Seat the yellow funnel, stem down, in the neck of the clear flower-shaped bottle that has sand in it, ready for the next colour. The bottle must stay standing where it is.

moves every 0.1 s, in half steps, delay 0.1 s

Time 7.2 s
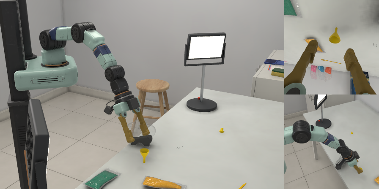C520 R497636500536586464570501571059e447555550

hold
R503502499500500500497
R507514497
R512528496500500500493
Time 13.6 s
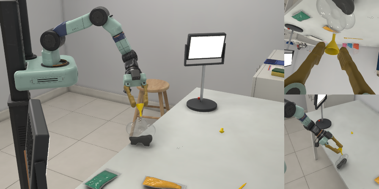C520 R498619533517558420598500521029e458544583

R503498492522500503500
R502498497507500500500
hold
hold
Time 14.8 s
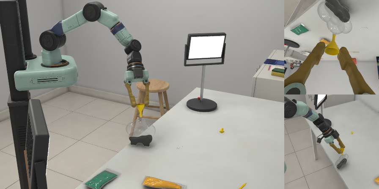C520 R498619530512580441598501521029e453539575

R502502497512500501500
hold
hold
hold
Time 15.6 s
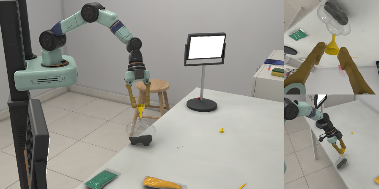C520 R499620528511586450598500521029e453540572

R502512497506500502500
R499512497
R500510500
R500510500
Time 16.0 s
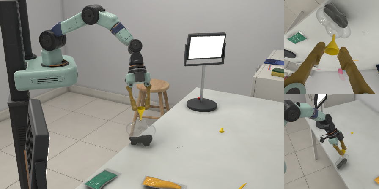C520 R499622528510588453598500521029e453542570

R500508500
hold
hold
R500500500500500500527
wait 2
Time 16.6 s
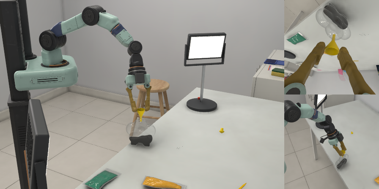C520 R499623528510588453598500521029e454542570

hold
hold
hold
R500498500500500500503
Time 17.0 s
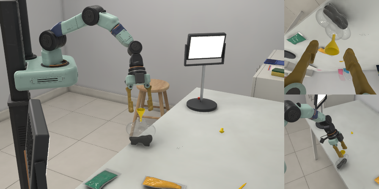C520 R499623528510588453598500521056e454542570

R499486504
R498470511500500500505
R496452517
R495440521502500501505
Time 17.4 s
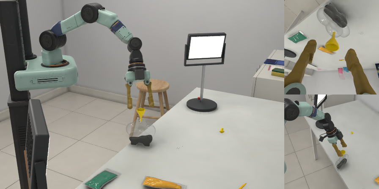C520 R499619529510588453598500521064e453540571

R495434521
R496436519
R497446515
R498460511
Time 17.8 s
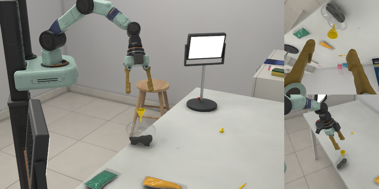C520 R498605534510588454598500521069e448532575

R498480506
hold
R500500500
hold
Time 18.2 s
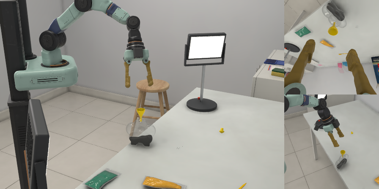C520 R497601535510588454598500521069e446530576

hold
hold
hold
hold
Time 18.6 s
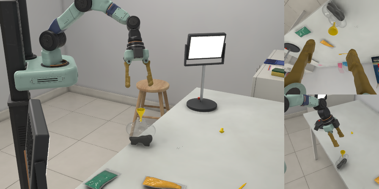C520 R497601535510588454598500521069e446530576

hold
hold
hold
hold
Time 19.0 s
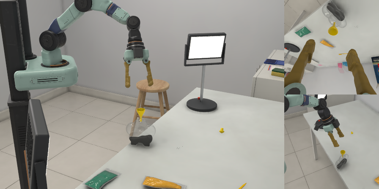C520 R497601535510588454598500521069e446530576

done
